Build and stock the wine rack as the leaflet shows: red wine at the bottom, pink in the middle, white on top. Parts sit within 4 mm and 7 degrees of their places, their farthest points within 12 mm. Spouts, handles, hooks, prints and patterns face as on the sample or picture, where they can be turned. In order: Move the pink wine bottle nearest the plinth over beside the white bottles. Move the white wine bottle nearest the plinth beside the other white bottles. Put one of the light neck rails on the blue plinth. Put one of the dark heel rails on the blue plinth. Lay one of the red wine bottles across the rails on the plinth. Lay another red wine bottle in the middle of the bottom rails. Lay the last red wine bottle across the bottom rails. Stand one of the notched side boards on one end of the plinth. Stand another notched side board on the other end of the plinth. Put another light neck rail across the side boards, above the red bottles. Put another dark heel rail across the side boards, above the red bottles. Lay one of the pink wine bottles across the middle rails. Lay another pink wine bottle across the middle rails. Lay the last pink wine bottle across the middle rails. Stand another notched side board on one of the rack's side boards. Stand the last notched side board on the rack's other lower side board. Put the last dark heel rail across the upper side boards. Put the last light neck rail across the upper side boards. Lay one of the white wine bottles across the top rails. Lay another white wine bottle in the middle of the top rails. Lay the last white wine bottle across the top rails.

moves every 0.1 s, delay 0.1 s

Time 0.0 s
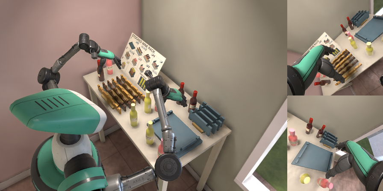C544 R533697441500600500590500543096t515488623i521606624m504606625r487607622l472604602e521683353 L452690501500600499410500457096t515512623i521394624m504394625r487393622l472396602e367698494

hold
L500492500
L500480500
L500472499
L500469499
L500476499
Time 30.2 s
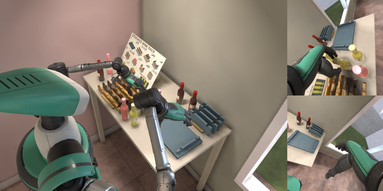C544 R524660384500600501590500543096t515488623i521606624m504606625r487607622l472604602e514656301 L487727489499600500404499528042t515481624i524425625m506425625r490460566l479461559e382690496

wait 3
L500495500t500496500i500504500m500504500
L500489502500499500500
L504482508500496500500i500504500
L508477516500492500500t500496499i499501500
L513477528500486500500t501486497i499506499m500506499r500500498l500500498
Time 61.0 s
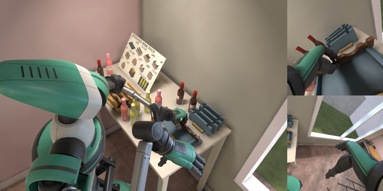C544 R529660344500600501600500498096t515488623i521606624m504606625r487607622l472604602e482656275 L555755459517598509421519442006t515463623i524443625m506442625r490459559l480462554e460710495

L502504501494500508500
L502505501494500508500
L502506501494500508500
L501505501
hold
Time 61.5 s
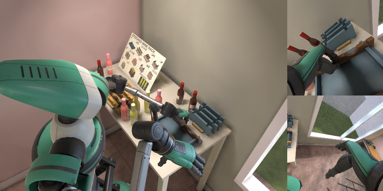C544 R528660344500600501600500498096t515488623i521606624m504606625r487607622l472604602e482656275 L555757459504600499419502441006t515463623i524443625m506443625r490459559l480462554e462710494

L500502500500500501500
hold
hold
L500501500t502483493i498509497m499509496l499500500
L501500500t500494498i499503499m500503499l499500500
Lt500501500i500499500m500499500l501500500
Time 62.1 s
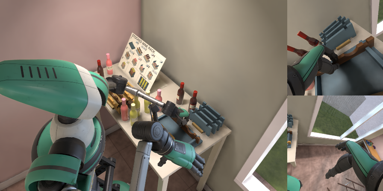C544 R528660344500600501600500498096t515488623i521606624m504606625r487607622l472604602e482656275 L555757460503600499419501441006t515464623i524443625m506442625r490459559l479462554e463710494

Lt500501500l501500500
L500500500t500501500i500498500m500498500
Lt500502500i500497500m500497500
Lt500505500i500493500m500494500r500500501l500500501
Lt500508500i500492500m500493500r500501504l500500502
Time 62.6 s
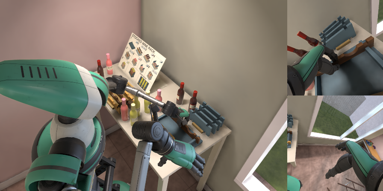C544 R529660344500600501600500498096t515488623i521606624m504606625r487607622l472604602e482656275 L555757459503600499419501441014t515468624i524439625m506438625r490459559l479462554e463710493

Lt500506500i500494500l500499504
Lt500501500i500499500m500499500r500500504
L500495500t500505500i500496500m500495500r500499503
L500489500t500509500i500491500m500491500r500500502l500500501
L501476502500502500500t500509500r500500502l500500501
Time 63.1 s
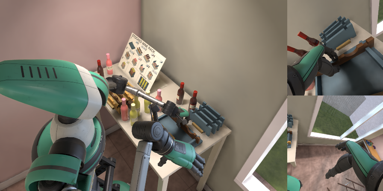C544 R529660344500600501600500498096t515488623i521606624m504606625r487607622l472604602e482656275 L555755460503600499419501441035t515478624i524428625m506428625r490459564l479462558e463709494

L502464504500505500500t500506500e503484510
L505452510500511500500r500500502l500499501
L509446518500518501500
L514446527500525501500t500500501
L518451534500529501500
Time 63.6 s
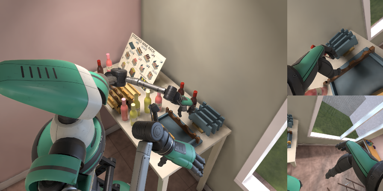C544 R529660344500600501600500498096t515488623i521606624m504606625r487607622l472604602e482656275 L559733466502600499408501462043t515482624i524424625m506425625r490460566l479461559e462698501

L522460541500533501500
L525468547500536500500
L526477549500538500500
L525486547500539500500
L520493536500534500500
